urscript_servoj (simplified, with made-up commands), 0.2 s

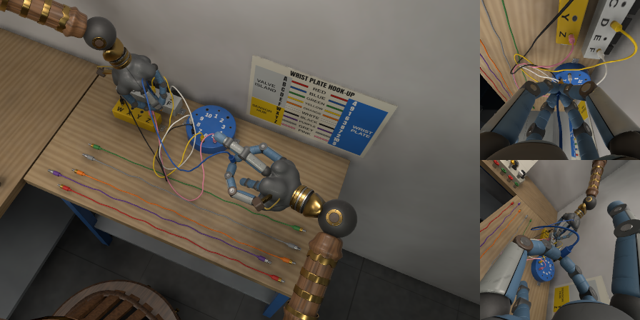R joints 70 34 -71 107 109 -83 19, 593 -132 350, 0 98 -21, 99 3 15, 6, tips 0 -12 162, 117 0 177, 0 14 163, -126 0 173. L joints 51 99 -123 105 103 -33 -72, 684 218 184, 16 -38 -91, 44 86 -28, 6, tips 0 12 178, 15 0 179, 1 -13 178, -12 -1 179. Torso joints 511. Base. Camera 214 -379 1243, 39 23 -89, 59 -81 5
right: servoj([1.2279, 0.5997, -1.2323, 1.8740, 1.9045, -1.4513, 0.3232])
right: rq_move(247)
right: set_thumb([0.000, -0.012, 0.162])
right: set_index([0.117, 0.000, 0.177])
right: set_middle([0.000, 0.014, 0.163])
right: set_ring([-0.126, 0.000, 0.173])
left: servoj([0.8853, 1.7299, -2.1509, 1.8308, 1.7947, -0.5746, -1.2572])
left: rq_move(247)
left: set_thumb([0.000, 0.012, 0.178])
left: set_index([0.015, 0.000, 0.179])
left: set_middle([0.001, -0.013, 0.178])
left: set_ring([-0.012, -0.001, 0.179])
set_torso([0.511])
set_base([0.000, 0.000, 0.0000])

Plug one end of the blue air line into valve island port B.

right: servoj([1.2646, 0.5387, -1.2874, 1.8544, 1.8494, -1.4328, 0.3047])
right: rq_move(255)
right: set_thumb([0.000, -0.003, 0.155])
right: set_middle([0.000, -0.002, 0.152])
right: set_ring([-0.129, 0.000, 0.171])
left: servoj([0.9390, 1.7060, -2.1240, 1.7563, 1.8678, -0.6432, -1.3804])
left: rq_move(255)
left: set_thumb([0.000, -0.002, 0.169])
left: set_index([-0.008, 0.000, 0.165])
left: set_middle([0.000, 0.007, 0.165])
left: set_ring([0.012, 0.000, 0.164])
set_base([0.000, 0.000, 0.0001])
